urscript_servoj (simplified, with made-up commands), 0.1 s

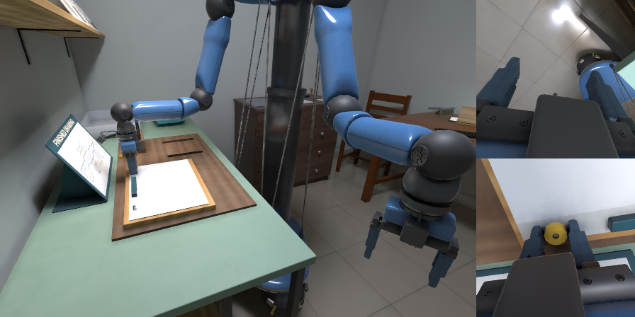R joints 15 11 83 0 -95 -164, 492 -325 49, 0 0 -100, 51 86 0, 37. L joints 41 26 73 0 -99 -41, 467 553 115, 0 0 -100, 0 -100 0, 94. Torso joints 729. Base. Camera 922 507 481, -73 -54 -41, -60 80 1
right: servoj([0.2585, 0.1963, 1.4552, -0.0026, -1.6542, -2.8675])
right: rq_move(156)
left: servoj([0.7173, 0.4605, 1.2713, -0.0003, -1.7321, -0.7176])
left: rq_move(0)
set_torso([0.729])
set_base([0.000, 0.000, 0.0000])

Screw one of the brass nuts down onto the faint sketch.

right: servoj([0.2580, 0.1974, 1.4525, -0.0028, -1.6530, -2.8757])
right: rq_move(212)
left: servoj([0.7171, 0.4610, 1.2700, -0.0004, -1.7315, -0.7175])
set_base([0.000, 0.000, 0.0003])
